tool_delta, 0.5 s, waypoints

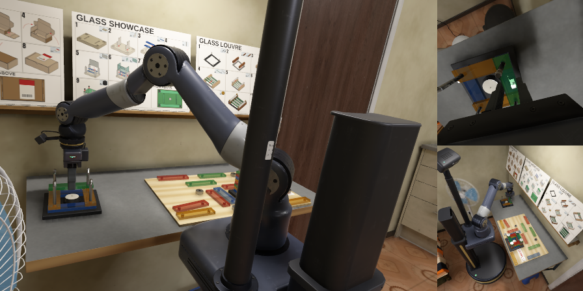R -406 410 859, -1 100 1, -46 -1 89, 29. Base. Camera 463, 3 26 97, 99 -14 0

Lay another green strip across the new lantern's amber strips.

R499500500500500500515 B500500500
